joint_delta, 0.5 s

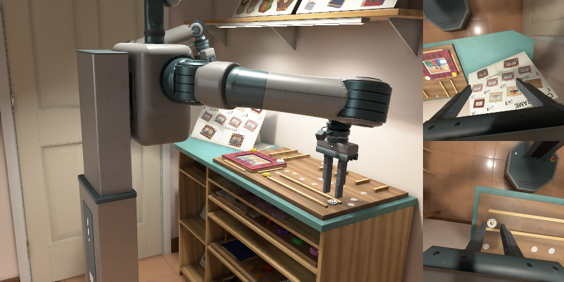R joints 88 64 -103 119 -98 78 -124, 501 -357 58, 0 0 -100, 1 100 0, 40. L joints 108 78 -85 117 93 -95 39, 525 464 314, 30 0 -95, 1 100 0, 128. Torso joints 752. Base. Camera -429 -1198 524, 48 84 -25, 87 -50 2

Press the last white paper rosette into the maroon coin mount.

R493500497498492496499500 B500500500
